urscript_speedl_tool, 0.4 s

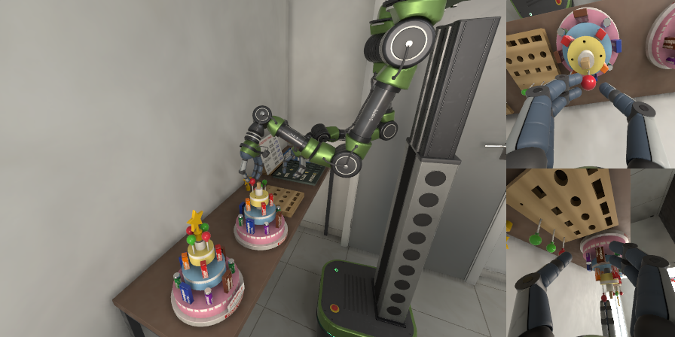R 161 523 1053, -43 80 -42, 67 -2 -74, 54, tips 0 -37 146, 12 35 147, -12 35 147. L -27 429 840, -1 100 0, -69 -1 -73, 25, tips 0 21 145, 12 -20 147, -12 -20 147. Base. Camera 1514, -2 42 91, 100 5 0

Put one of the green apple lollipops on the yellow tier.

speedl(in_tool([-0.078, -0.119, 0.068, -0.03, 0.71, 0.03]), a=5) # right
rq_move(209) # right
set_thumb([0.000, 0.042, -0.012]) # right
set_index([0.000, -0.035, -0.007]) # right
set_middle([0.000, -0.035, -0.007]) # right
speedl(in_tool([0.117, 0.061, -0.060, 0.03, -0.21, 0.10]), a=5) # left
rq_move(201) # left
set_thumb([0.000, 0.000, 0.000]) # left
set_index([0.000, 0.000, 0.000]) # left
set_middle([0.000, 0.000, 0.000]) # left
set_base([0.000, 0.000, 0.000])
